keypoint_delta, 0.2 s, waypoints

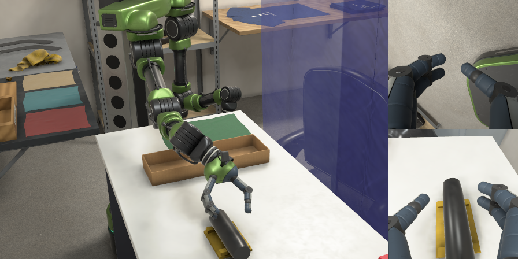R 60 711 1065, 17 50 -85, -96 -11 -26, 70, tips 0 -44 146, 12 43 147, -12 43 147. L 149 1035 2146, 28 91 31, -59 42 -69, 22, tips 0 20 145, 12 -19 147, -12 -19 147. Base. Camera 1604, -2 42 91, 100 5 0

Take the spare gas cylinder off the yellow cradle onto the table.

R496504502505521519497521511t500500500i500501500m500501500 L500500499498502498503498504t500500500i500500499m500500499 B500500500
